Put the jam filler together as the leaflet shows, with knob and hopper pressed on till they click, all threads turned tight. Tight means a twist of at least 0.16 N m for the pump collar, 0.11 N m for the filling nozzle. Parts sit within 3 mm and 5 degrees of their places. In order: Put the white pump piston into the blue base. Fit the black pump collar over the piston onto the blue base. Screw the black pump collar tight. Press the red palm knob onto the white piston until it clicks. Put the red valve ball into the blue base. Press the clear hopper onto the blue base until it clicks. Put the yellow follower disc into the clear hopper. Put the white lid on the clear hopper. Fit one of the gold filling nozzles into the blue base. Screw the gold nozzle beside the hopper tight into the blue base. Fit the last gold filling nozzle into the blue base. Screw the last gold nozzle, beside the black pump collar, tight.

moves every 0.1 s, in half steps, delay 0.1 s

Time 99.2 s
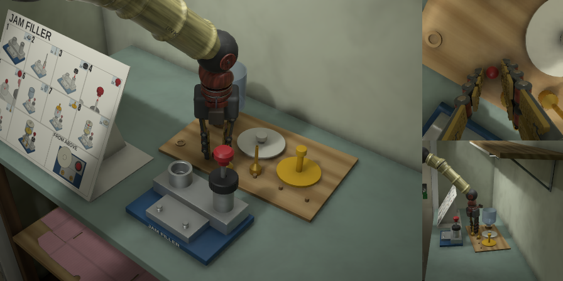C538 R502695489500599514600500498023e435562426

hold
hold
R499496497500500500496
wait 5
R497478496
R493460496
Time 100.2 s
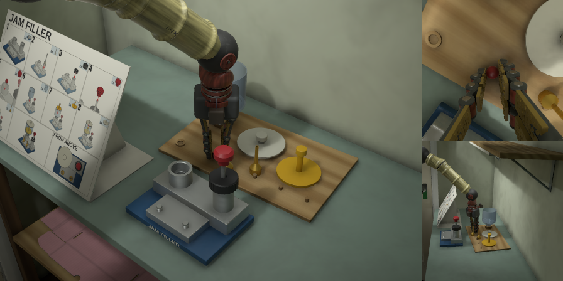C538 R502695489500599514600500498018e435561426

R476440494500504500500
R452432488500510500500
R427434484500514500500
R413444477499516502500
R416454458499516502500
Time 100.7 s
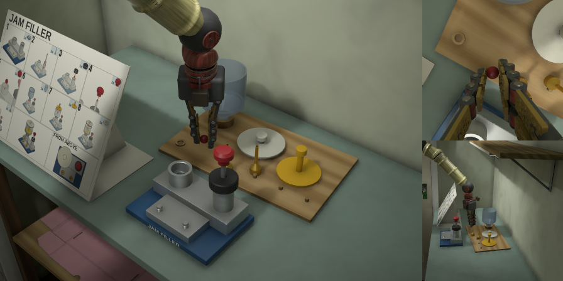C538 R491680487502599514599499490018e426539424

R434458436499516502500
R471464413501516503500
R505472401501516503500
R519482408498514504500
R519494426497510501500
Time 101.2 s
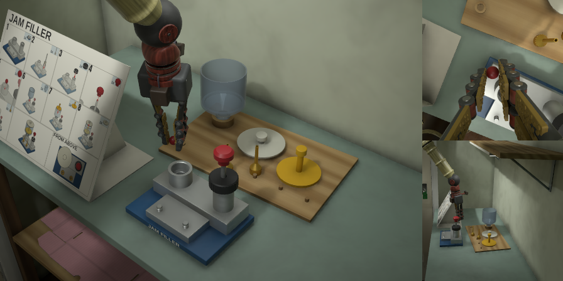C538 R481671468504599515597500475018e423523413

R513506455498506499500
R507518479
R500524491
R499520497
R499508497
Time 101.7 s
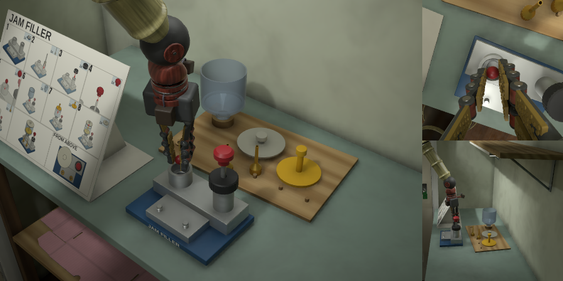C538 R484674460504599513596500471018e425525411

hold
hold
R499496497
hold
hold
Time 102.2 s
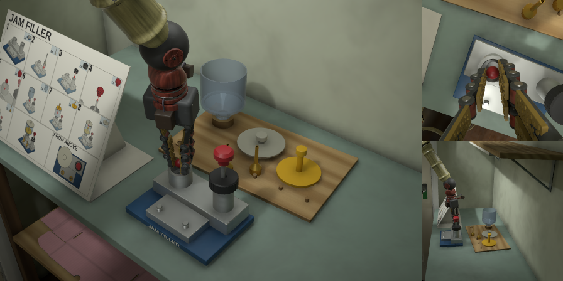C538 R484676460504599514596500471018e425526411

R501498498
R500498500
hold
hold
hold
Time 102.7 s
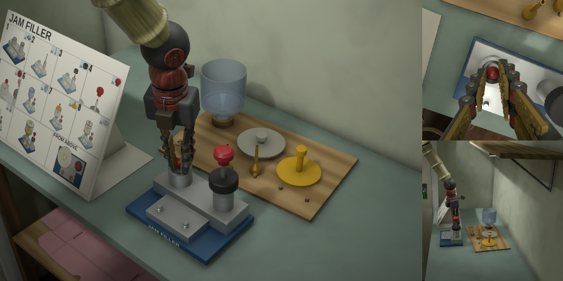C538 R484676460504599513596500471018e425526411

R499498493
R499498493500500500510
R498498495500500500509
hold
hold
hold
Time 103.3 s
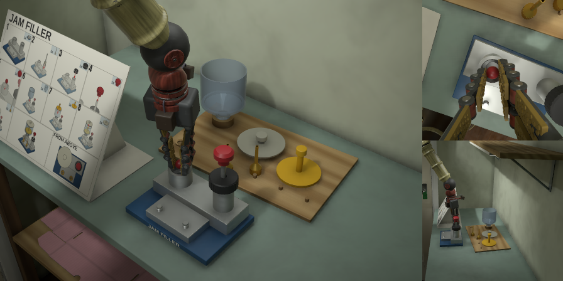C538 R484676459504599513596500471020e425526411

hold
R500494496
R500480496
R500462500502500501540
R506440519505504498540
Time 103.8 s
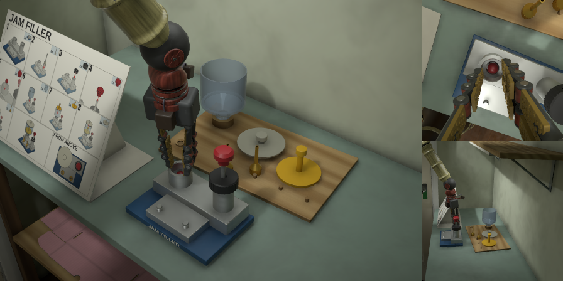C538 R484674459504599513596500471027e424523410

R510426541511510497540
R516432567516514495540
R524446587519518494540
R529458599520520492540
R529464603521518491540
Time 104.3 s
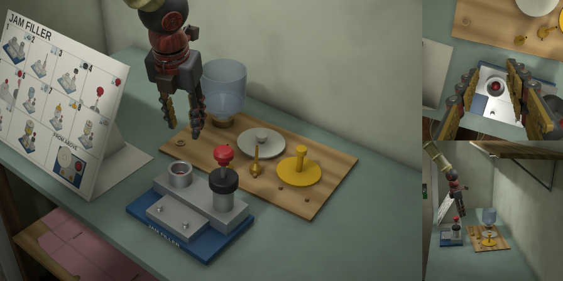C538 R488658476511596525592500460051e420519413

R529468603522520489540
R527472603522520489540
R528480601520520488540
R533488601521520486540
R532508594518516487540
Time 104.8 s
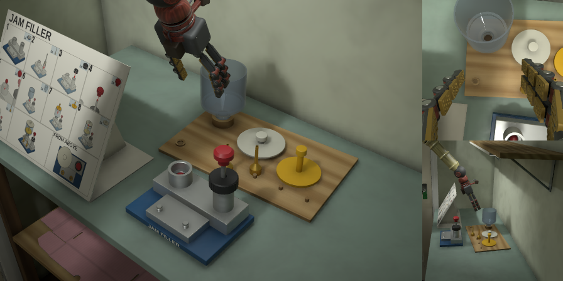C538 R496652505525589538583500444096e418525423

R531524578515512490532
R524530549
R516524524
R506510505504502497500
hold
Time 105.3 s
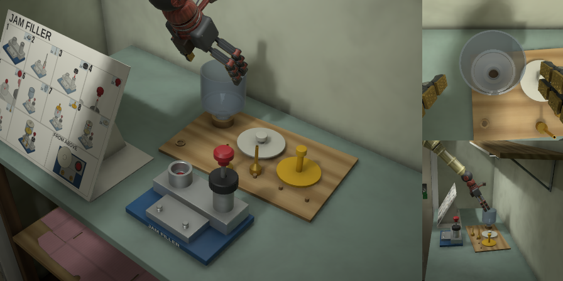C538 R503659520533585542579500438132e420536430

R498494495
hold
hold
hold
hold
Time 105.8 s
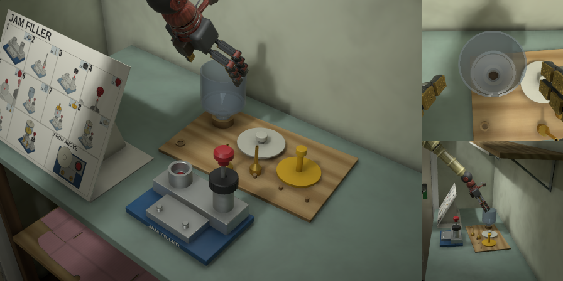C538 R503659520534584543578500438132e420536430

R500496496
hold
hold
hold
R500510500
R503524504
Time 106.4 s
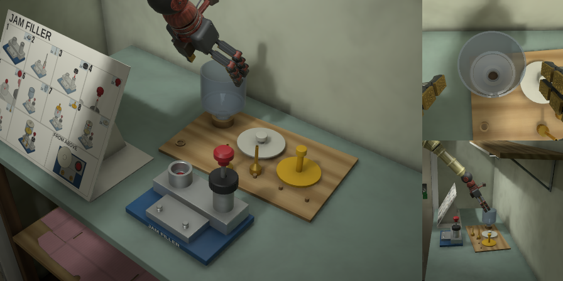C538 R503660520534584543578500438132e421537430

R509542509
R514550516
R514552516
R514540516
R511524513
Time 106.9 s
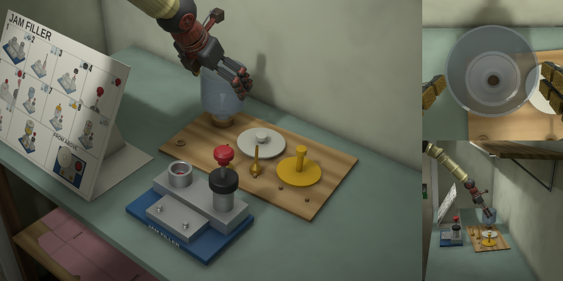C538 R507673525534584542578500438132e424550434

R506516505
R502506501
hold
hold
R499496497500498500468
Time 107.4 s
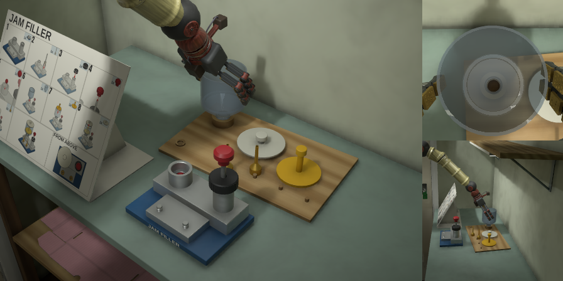C538 R508676526534584543578500438132e425554435

hold
R500496496500500500500
hold
hold
hold
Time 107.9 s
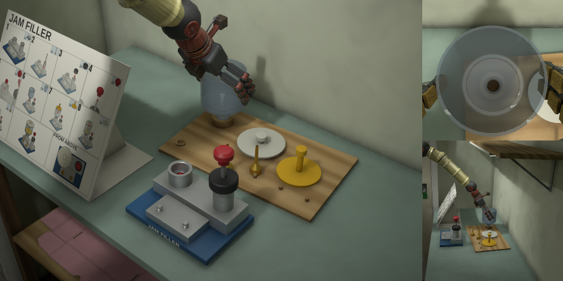C538 R508676526534584543579500438122e425554435

hold
hold
hold
R499496497
hold
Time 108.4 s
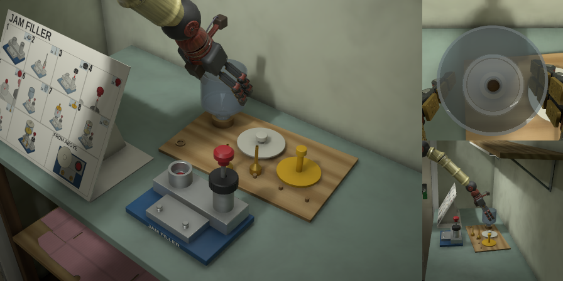C538 R508676526534584543579500438109e425554435

hold
hold
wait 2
R499480497
R498458495
R497428485500496500500
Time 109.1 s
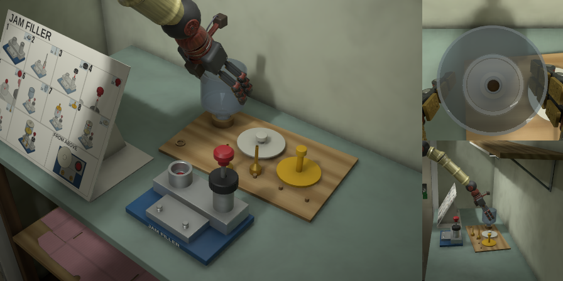C538 R508673526534584543579500438109e424551435

R488414467500492500500
R477416440502482501500
R470432416499472502500
R465446403499468502500
R463454399501466503500
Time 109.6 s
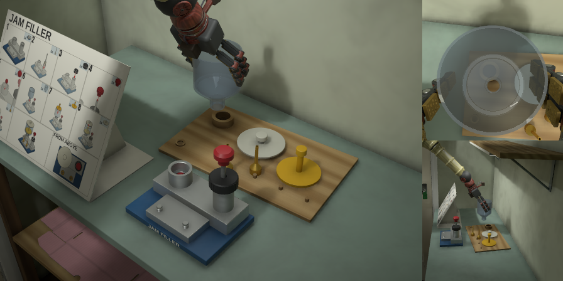C538 R502654510526584548588499453109e421530421

R461462398501466503500
R462466396499466502500
R461472394499466502500
R459474393499466502500
R460480391499466502500
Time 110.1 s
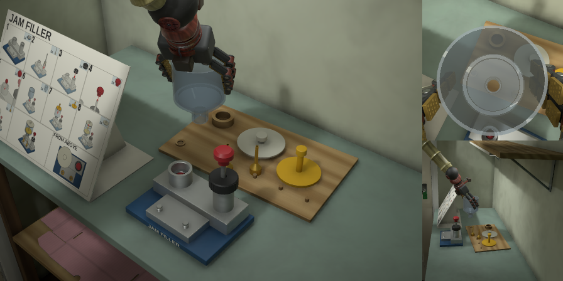C538 R492646483510583554598499482109e417519401

R462488392499468502500
R464510402498472504500
R469528421498478504500
R482538452499488502500
R492534480
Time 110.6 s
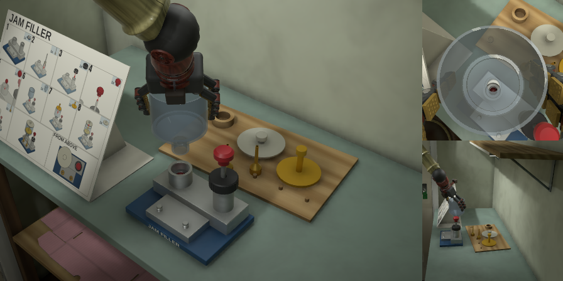C538 R484650461498584555600500504109e417518391

R497520496
hold
hold
R496494495
hold
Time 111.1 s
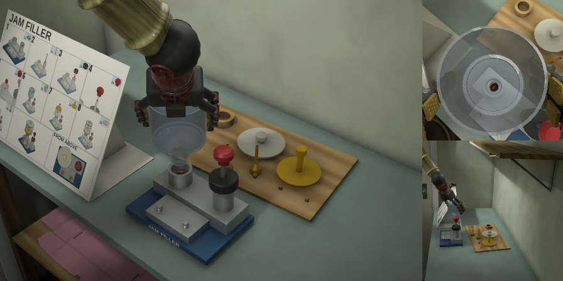C538 R484653461498584554600500504109e418519391

hold
hold
R498496499
R496494498
hold
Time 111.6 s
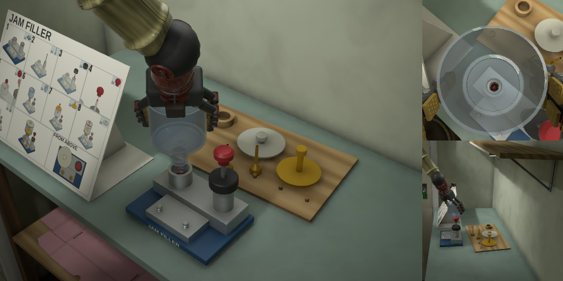C538 R484653461498584554600500504109e418519391

hold
hold
R499506497
R502514496
R500518496
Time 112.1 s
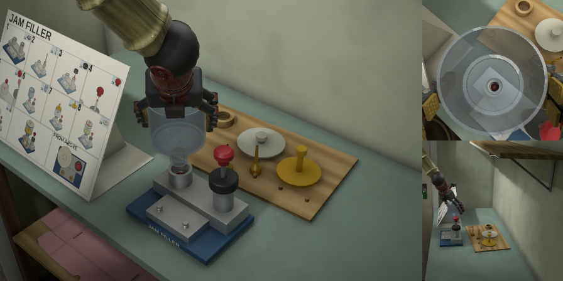C538 R484654461498584554600500504109e419520391

R499516497501500498500
R497512496
R497506496
R499506497
R499508497
